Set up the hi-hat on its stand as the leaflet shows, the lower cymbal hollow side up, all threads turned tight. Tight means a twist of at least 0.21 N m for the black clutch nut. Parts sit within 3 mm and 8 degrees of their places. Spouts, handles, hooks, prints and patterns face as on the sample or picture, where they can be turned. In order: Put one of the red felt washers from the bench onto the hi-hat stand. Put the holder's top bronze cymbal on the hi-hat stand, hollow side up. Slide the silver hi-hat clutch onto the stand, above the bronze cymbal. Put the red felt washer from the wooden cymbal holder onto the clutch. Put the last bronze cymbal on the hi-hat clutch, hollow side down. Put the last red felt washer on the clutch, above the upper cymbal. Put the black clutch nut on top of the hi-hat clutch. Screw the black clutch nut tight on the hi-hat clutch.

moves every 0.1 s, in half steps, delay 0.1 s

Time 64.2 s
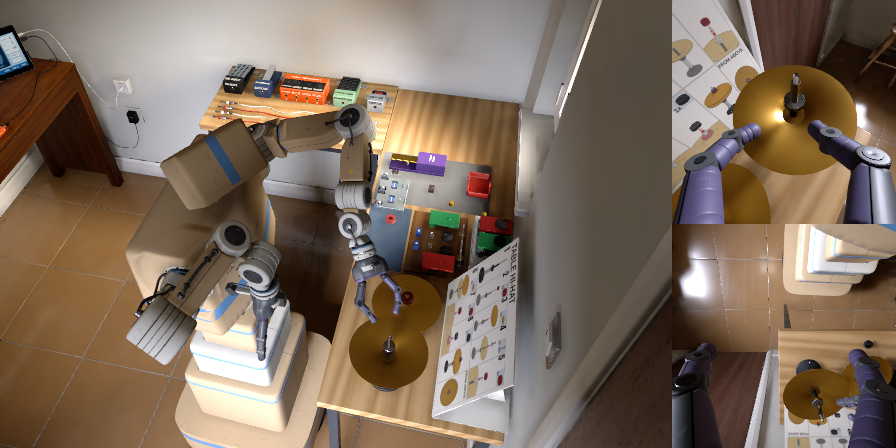C550 R459784413500600501525499597126t500426646i500574647e420719374 L525819446532564430410499457046t500532646i500469647e508751547

L521548590502478499500
L523552589502476499500
L525552588502472499500
L523554584502472499500
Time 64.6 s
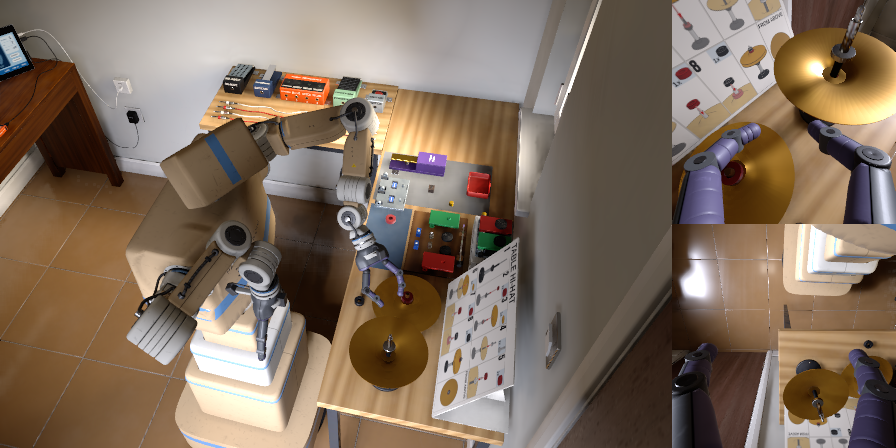C550 R459784413500600501525499597126t500426646i500574647e420719374 L531831467546564438420499440046t500532646i500469647e510757557

L521554576502470499500
L520548564500472500500e504528513
L515536546500478500500
L508524531502484499500
